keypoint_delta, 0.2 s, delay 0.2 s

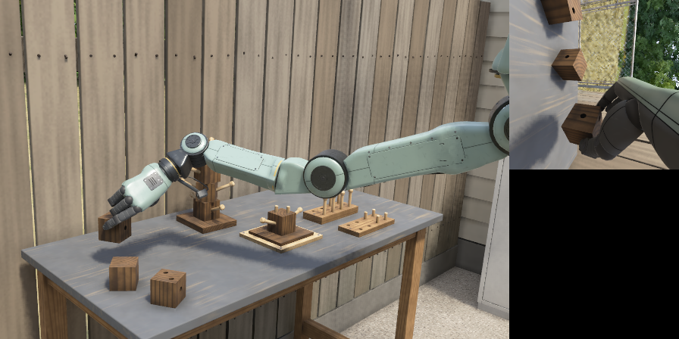R -321 457 1263, -71 67 21, -29 0 -96, 34, tips 20 19 149, 20 90 150, 8 54 76, -13 51 68. Camera 569, 1 24 97, 100 -4 0

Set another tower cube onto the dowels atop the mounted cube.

R500462500495499485504499514t501521497i502479496m500499500r500500500
